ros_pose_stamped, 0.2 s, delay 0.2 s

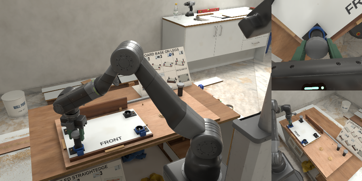R 449 445 933, 0 0 -100, -61 -79 0, 49. Base. Camera -508 520 1671, 81 -33 -48, -40 -92 -3
pose: {position: {x: 0.4493, y: 0.4447, z: 0.9330}, orientation: {x: -0.946, y: 0.323, z: -0.002, w: 0.001}}
gripper: {position: 0.0486}
base: {forward: 0.0000, left: 0.0000, turn_left: 0.000}

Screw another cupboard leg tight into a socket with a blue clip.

pose: {position: {x: 0.4493, y: 0.4437, z: 0.9321}, orientation: {x: -0.689, y: 0.725, z: -0.003, w: 0.000}}
gripper: {position: 0.0394}
base: {forward: 0.0001, left: 0.0000, turn_left: 0.000}
